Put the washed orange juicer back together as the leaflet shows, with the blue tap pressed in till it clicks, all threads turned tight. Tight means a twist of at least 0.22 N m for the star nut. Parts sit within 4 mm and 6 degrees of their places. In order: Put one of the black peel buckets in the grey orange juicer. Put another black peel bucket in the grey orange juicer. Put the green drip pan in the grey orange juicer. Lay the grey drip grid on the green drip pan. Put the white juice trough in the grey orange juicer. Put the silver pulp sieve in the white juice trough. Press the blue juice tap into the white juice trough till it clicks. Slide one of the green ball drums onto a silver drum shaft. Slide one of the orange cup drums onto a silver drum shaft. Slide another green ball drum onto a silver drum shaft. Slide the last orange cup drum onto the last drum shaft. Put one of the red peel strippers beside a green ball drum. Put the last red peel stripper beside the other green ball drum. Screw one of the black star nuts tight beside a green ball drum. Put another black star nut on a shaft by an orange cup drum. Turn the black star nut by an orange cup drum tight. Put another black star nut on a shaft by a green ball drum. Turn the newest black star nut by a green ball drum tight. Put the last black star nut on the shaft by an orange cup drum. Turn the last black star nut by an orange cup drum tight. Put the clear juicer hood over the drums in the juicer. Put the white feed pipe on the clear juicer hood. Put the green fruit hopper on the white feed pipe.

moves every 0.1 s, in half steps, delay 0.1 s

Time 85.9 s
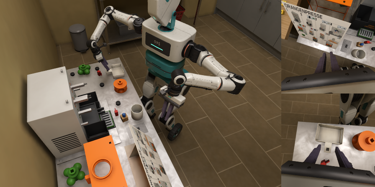C549 R431777573533594510528500404062e442683626 L536721403483597480426501568017e620674422

R504522499
R508546500500502500500
R508554503
R507550502
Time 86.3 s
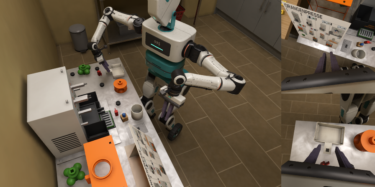C549 R433785573533594510528500404062e441684624 L536721403483597480426501568017e620674422

R504542502
R504534502
R503518500
hold
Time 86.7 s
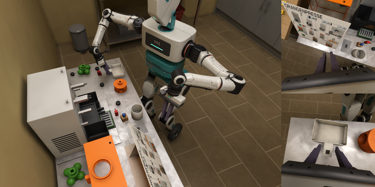C549 R433792573533594510528500404062e439685621 L536721403483597480426501568017e620674422

hold
R500500500500500500460
R499500499500500500460
R500500500500500500460
R500500500500500500460
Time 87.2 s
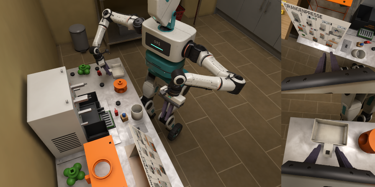C549 R433792573533594510528500404048e439686621 L536721403483597480426501568017e620674422

R500500500500500500463
hold
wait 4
R503472500500508500500
R507444499500518500500
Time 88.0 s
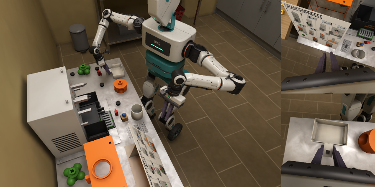C549 R434792573533594510527500404036e440685623 L536721403483597480426501568017e620674422

R513422493500534500500
R518412484499548499500
R521410464500558497500e538490538 Le501500499
R522412447500562497500
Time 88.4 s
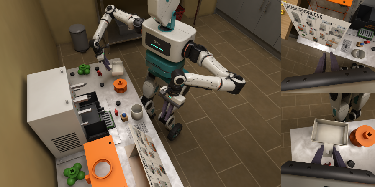C549 R437774571534594499498500400036e448680632 L536721403483597481426501568017e620674422

R521422429500562497500
R522434417501562499500
R519444406500562500500
R517454400499562499500
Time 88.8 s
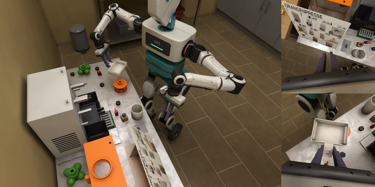C549 R441758554529594484452500412036e449680632 L536721403483597480426501568017e620674422

R514462397499562499500
R513468396499564499500
R511474394499564499500
R510478393499562499500
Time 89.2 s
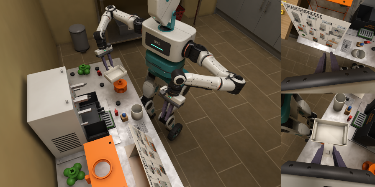C549 R444750532519594472417500444036e440681623 L536721403483597480426501568017e620674422

R508482391499562499500
R507484393499564499500e446498406
R506488394497564500500e452494392
R504492395497564500500
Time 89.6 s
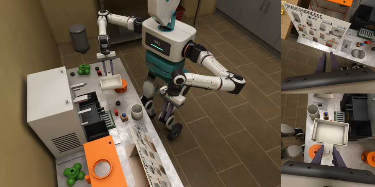C549 R446747508504594467401500488036e428681601 L536721403483597480426501568017e620674422

R504494395499564499500
R503496394499564499500
R501500395497562500500
R500502397499562501500
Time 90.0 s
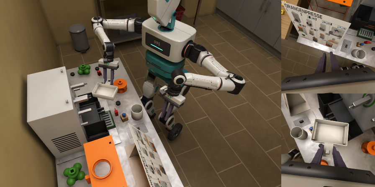C549 R447746485488594469406500535036e424681571 L536721403483597480426501568017e620674422

R498504398499564501500
R498506398497562500500e535498373
R495508404497558500500
R491508413499554501500
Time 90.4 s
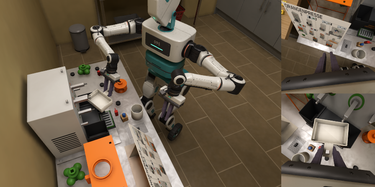C549 R447747462476594478433500574036e431681542 L536721403483597480426501568017e620674422

R489512432499546501500
R488510449499534501500
R489508467499522501500
R489506483499514501500
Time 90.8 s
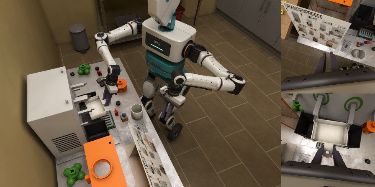C549 R445749449470594486457500590036e439682529 L536721403483597480426501568017e620674422

R493504493499508501500
hold
hold
hold
